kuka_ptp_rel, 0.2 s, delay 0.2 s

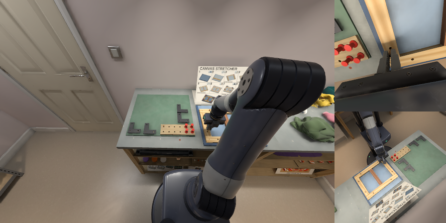R joints 17 28 106 1 46 -18, 410 -104 72, 0 1 -100, 1 -100 -1, 7. Torso joints 519. Base. Camera 19 155 682, 65 2 -76, 2 -100 0

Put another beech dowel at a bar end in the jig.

PTP_REL {A1 -0.07, A2 0.17, A3 0.14, A4 0.00, A5 -0.31, A6 0.07}
GRIP(0.0)
